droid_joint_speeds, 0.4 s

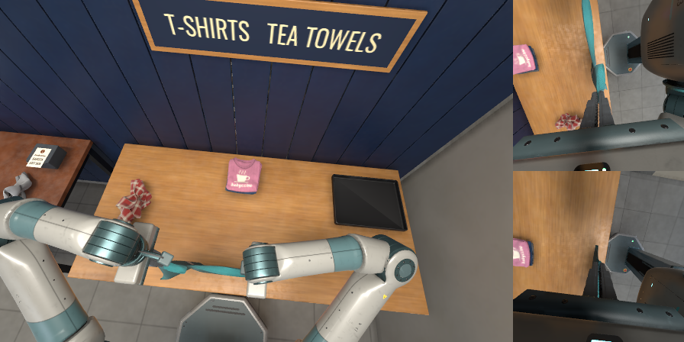R joints 113 36 -69 133 -52 100 14, 348 -143 1174, 0 0 -100, -100 -1 0, 4. L joints 124 35 -70 123 -44 104 10, 346 136 1255, 0 0 -100, -100 -1 0, 4. Torso joints 683. Base. Camera 286 -121 1970, 47 2 -88, 11 -99 4

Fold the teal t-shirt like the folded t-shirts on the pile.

[0.05, 0.02, 0.03, 0.01, 0.08, 0.01, 0.01, 1.00, 0.04, -0.03, 0.02, -0.02, 0.05, 0.00, 0.04, 0.95, 0.000, 0.000, 0.000, 0.000]
